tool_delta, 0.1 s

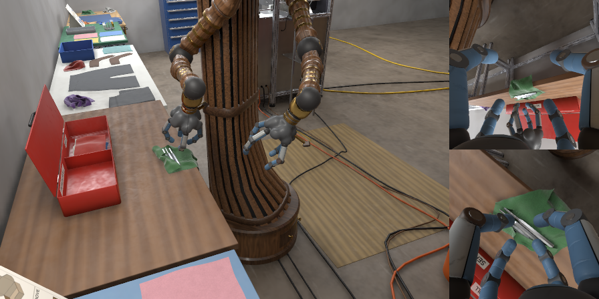R -205 663 1210, -30 90 30, 9 34 -93, 50, tips 0 -35 178, 35 0 177, 0 34 177, -34 0 177. L 116 666 1105, -55 82 15, 36 40 -84, 119, tips 0 70 179, 70 0 179, 0 -69 179, -69 0 179. Base. Camera 1599, -2 51 86, 100 3 0

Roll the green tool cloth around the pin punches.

R501498503507502516497t500502501i499500501m500498501r502500501 L500500500500500500501t500500500i500500500m500500500r500500500 B500500500
